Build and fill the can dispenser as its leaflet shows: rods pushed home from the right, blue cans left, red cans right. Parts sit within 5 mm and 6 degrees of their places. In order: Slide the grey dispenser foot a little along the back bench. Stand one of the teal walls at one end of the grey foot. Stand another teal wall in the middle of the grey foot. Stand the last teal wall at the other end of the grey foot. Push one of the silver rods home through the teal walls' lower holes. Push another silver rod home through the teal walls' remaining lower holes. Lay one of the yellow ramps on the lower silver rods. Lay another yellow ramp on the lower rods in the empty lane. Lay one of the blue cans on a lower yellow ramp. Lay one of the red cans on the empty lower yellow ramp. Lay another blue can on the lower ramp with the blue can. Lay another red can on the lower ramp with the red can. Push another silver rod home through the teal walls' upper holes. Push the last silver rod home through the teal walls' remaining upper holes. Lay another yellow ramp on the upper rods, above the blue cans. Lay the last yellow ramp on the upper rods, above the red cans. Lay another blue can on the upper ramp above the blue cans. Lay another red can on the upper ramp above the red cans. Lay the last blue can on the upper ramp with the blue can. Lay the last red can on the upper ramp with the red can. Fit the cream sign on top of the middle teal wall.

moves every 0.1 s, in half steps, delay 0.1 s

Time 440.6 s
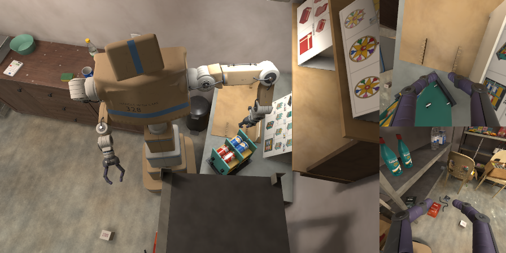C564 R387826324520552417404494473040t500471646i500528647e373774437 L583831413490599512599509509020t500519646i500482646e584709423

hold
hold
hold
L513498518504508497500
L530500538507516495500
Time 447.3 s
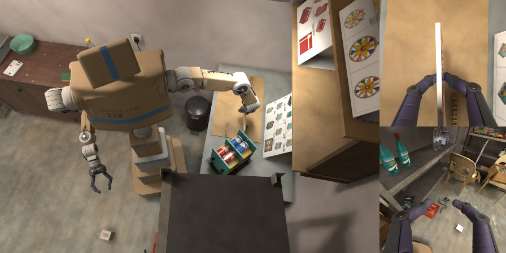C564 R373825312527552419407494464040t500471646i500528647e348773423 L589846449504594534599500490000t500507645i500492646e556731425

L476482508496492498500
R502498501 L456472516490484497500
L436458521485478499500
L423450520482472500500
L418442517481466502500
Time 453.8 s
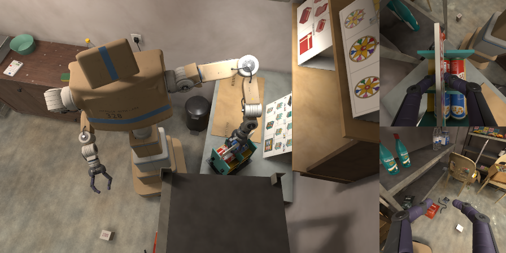C564 R372826312528552419407494465040t500471646i500528647e348773423 L552799361472591470437506578000t500507645i500492646e558699425

L493504505500502500500
L494498508500506500500
L491498509500508500500
L491498509501508498500
L493502505504504497500
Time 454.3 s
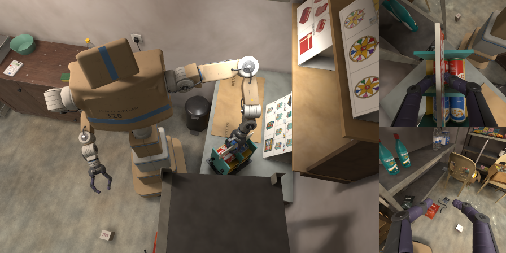C564 R372826312527552419407494465040t500471646i500528647e348773423 L551800362471591471440506579000t500507645i500492646e558700424

L495504502504498496500
L495506502505498494500
L495506502506498492500
L496502500
L498500499501494498500
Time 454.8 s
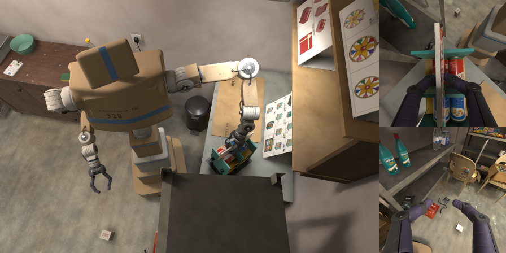C564 R372826312527552419407494465040t500471646i500528647e348773423 L550802362475593474440506580000t500507645i500492646e559703424

L501498498500492500500
L502498496501494498500
L498502499502500496500
L496504503503504495500
L496502503
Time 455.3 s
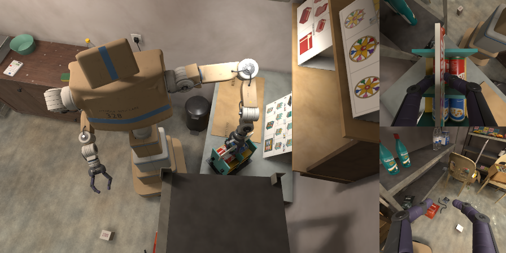C564 R372826312528552419407494465040t500471646i500528647e348773423 L551803362478594475437506578000t500507645i500492646e559704424

L496498503
hold
hold
L498500504
L500504504i500541469
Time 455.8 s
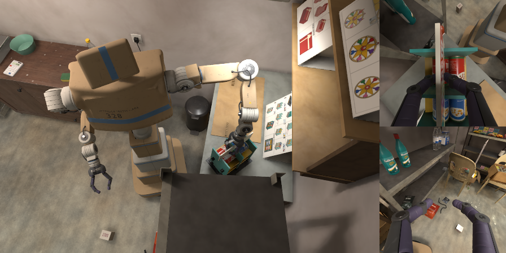C564 R372826312527552419407494465040t500471646i500528647e348773423 L550804362479595476439506579000t500507645i500492646e559705424

L502504505497502501500
L500504504496502503500
L496502500
L490502497
L490504497501500498500
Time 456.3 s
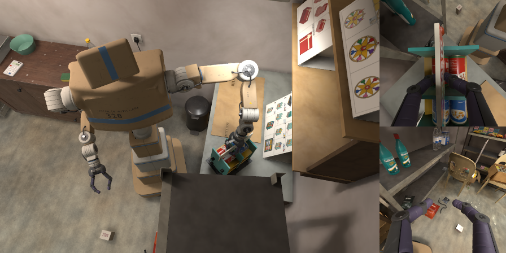C564 R372826312527552419407494465040t500471646i500528647e348773423 L551806362477594474439507579000t500507645i500492646e559706424

L494508499503500495500
L497508501503500495500
L499506502502500496500
L498504504
L498502504501500498500
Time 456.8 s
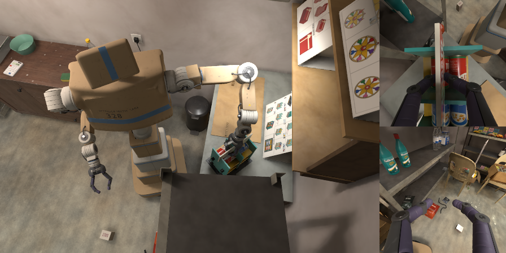C564 R372826312528552419407494465040t500471646i500528647e348773423 L550808361480595476439507579000t500507645i500492646e559709423

hold
L499498502501500498500
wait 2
Lt500481490i500533479
Lt500493497i500512494
Lt500501500i500499500
Lt500503500i500497500
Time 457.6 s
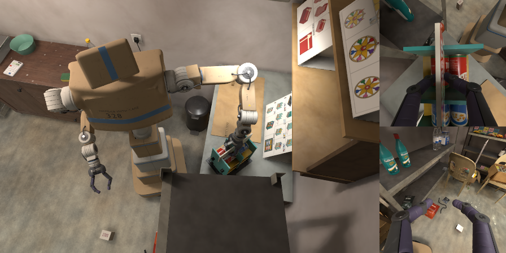C564 R372826312528552419407494465040t500471646i500528647e348773423 L550809362480595476439507579001t500508645i500491646e559710423

Lt500505500i500496500
Lt500509500i500492500
hold
hold
Lt500501501i500498500
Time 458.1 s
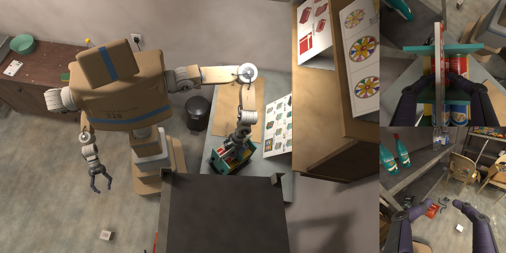C564 R372826312527552419407494465040t500471646i500528647e348773423 L551809362481595477439507579018t500518645i500483646e559710423

hold
L496494503
L496480503
L497462501
L497448501
L497440501
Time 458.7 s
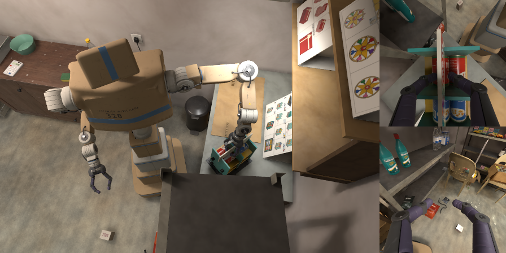C564 R372826312527552419407494465040t500471646i500528647e348773423 L550804362481595476439507579020t500518646i500482646e559707423

L497430501e492438503
L495424502
L479422498
L460428491
L446442487
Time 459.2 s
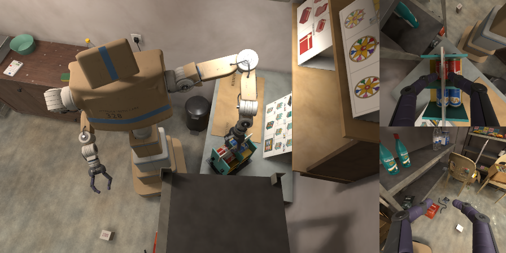C564 R372826312527552419407494465040t500471646i500528647e348773423 L548786361481595476439508579020t500518646i500482646e557692425

L443458485
L449472486
L462480490
L481488497
hold
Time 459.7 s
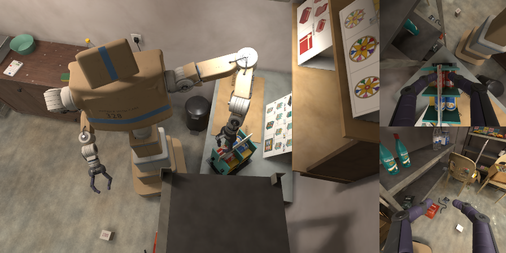C564 R372826312527552419407494465040t500471646i500528647e348773423 L536778357481595476439507579020t500518646i500482646e556690424

hold
hold
L488506479491500500500t500497499i500503499
L482516455482498500500t500490496i500513495
L481526435474496498500t500497499i500504499
L487528422467494495500t500491497i500513495
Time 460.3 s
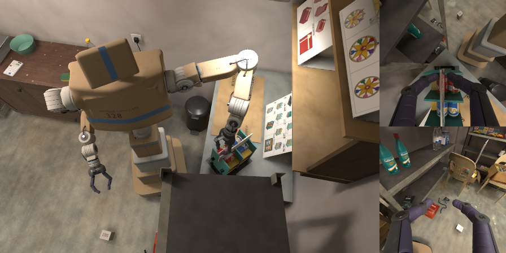C564 R372826312528552419407494465040t500471646i500528647e348773423 L535779353481594471439512578012t500514645i500486645e558694423

L501526422468490488500t500501501i500499501
L513522430470484480500t500494498i500508497
L513530442475482474500t500506503i500492504
L504542455481482470500
L486566466489482468500
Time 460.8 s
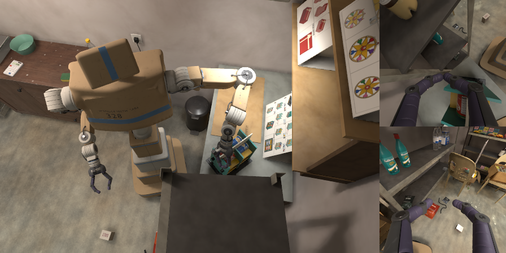C564 R372826312527552419407494465040t500471646i500528647e348773423 L536787334495585447435538566000t500509644i500493643e558722421

L469584478496484464500
L459594488502486465500
L460600500505486467500
L471600508510484467500e456564480
L487596518514482467500e473530464
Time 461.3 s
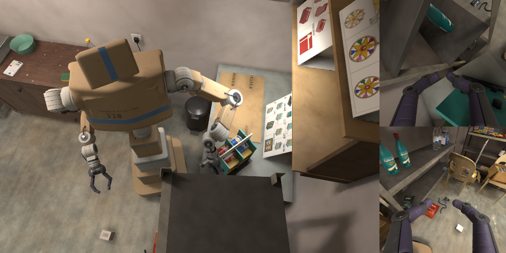C564 R372826312527552419407494465040t500471646i500528647e348773423 L531809328526580446441557557013t500515646i500485646e546751413

L502574519519484467500
L508554520520484470500
L507534517517488470500
L502516514515492474500
L498504513514494480500
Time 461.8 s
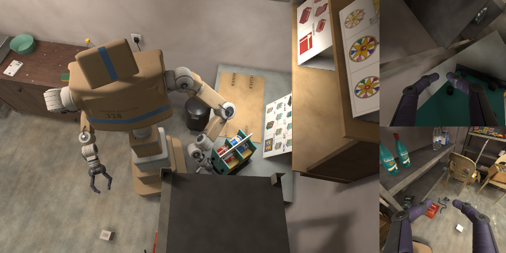C564 R372826312527552419407494465040t500471646i500528647e348773423 L532828332554576464449563558013t500515646i500485646e539758401

L497498510512494486500
hold
hold
L499498502
hold
L501498503
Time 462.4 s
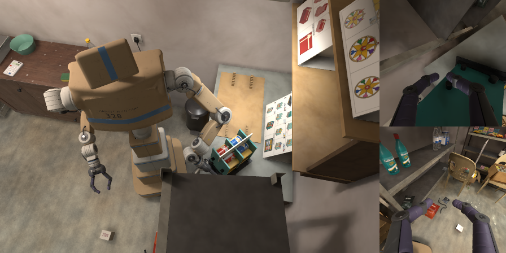C564 R372826312528552419407494465040t500471646i500528647e348773423 L532829334563572472454564562013t500515646i500485646e535761398

L511504505
L522510509
L529510510
L528510512
L521506511
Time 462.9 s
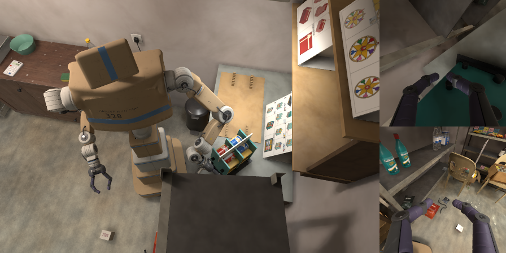C564 R372826312528552419407494465040t500471646i500528647e348773423 L537831335563572472454564561013t500515646i500485646e537760399

L513500509
L511496510
L508496511
L504496509
hold
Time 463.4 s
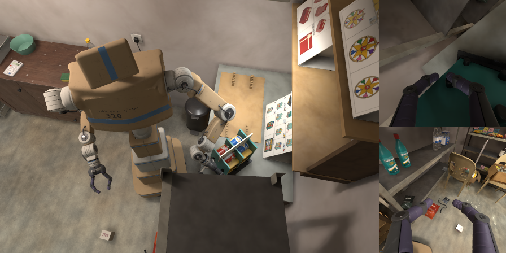C564 R372826312528552419407494465040t500471646i500528647e348773423 L541832338563572472454564561013t500515646i500485646e540757401

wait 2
L496498500t500501500
L495498497
L493496496
L492496498
L488496496
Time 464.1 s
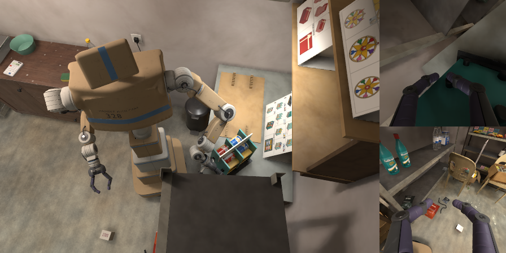C564 R372826312528552419407494465040t500471646i500528647e348773423 L540832337563572472454564562014t500516646i500485646e540758400

L483494494
L469482496
L453468499
L442456496
L436456486499500497500
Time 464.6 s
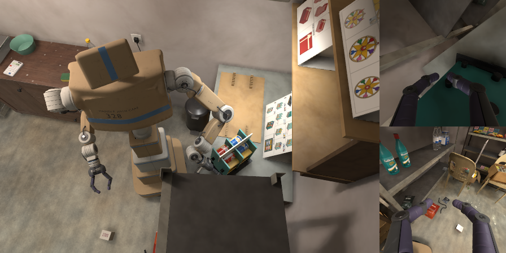C564 R372826312527552419407494465040t500471646i500528647e348773423 L534829336563573472454564562014t500516646i500485646e537760400

L437484473
L439512461
L454522466
L467518477
L482508491
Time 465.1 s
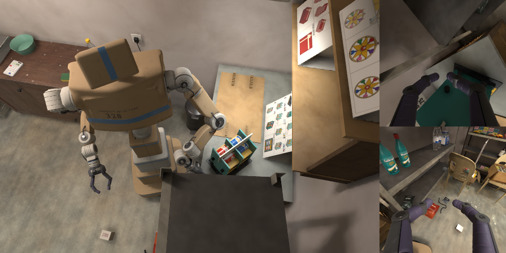C564 R372826312527552419407494465040t500471646i500528647e348773423 L519827329564572472455565561014t500516646i500485646e527765391

hold
hold
hold
hold
hold
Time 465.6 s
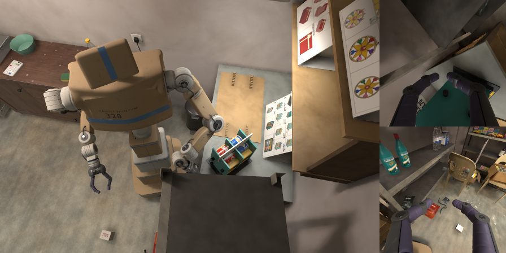C564 R372826312528552419407494465040t500471646i500528647e348773423 L517829327564572472455565561014t500516646i500485646e525766389

hold
L501498503
hold
L499498502
hold
hold
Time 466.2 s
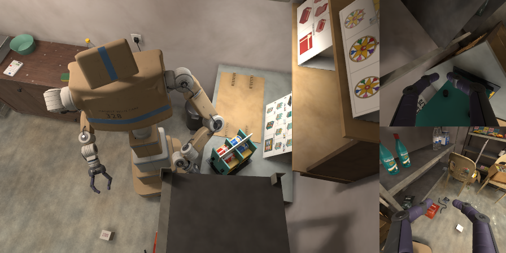C564 R372826312528552419407494465040t500471646i500528647e348773423 L517829327564572472455564561014t500516646i500485646e525766389

hold
hold
hold
hold
hold
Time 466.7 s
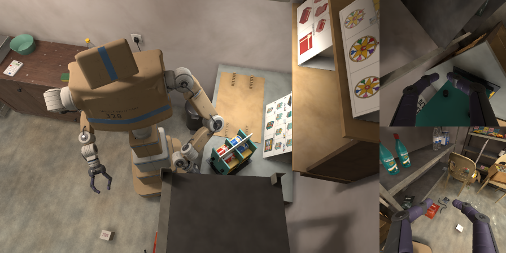C564 R372826312528552419407494465040t500471646i500528647e348773423 L517829327564572472455565561014t500516646i500485646e525766389

done
